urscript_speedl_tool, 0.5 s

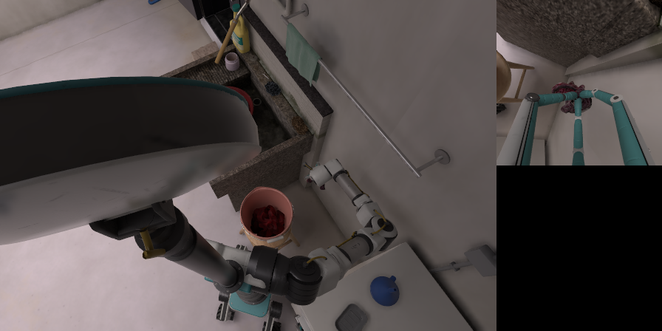R 244 1499 649, 9 89 45, 93 -23 28, 3, tips 0 -11 196, 8 2 199, -4 -1 199. Base. Camera 2230, -8 90 42, 100 9 0

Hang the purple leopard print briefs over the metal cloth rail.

speedl(in_tool([0.121, 0.049, -0.245, -0.15, 0.23, 0.04]), a=5)
rq_move(156)
set_thumb([0.000, 0.000, 0.000])
set_index([0.000, 0.000, 0.000])
set_middle([0.000, 0.000, 0.000])
set_base([0.000, 0.000, 0.000])
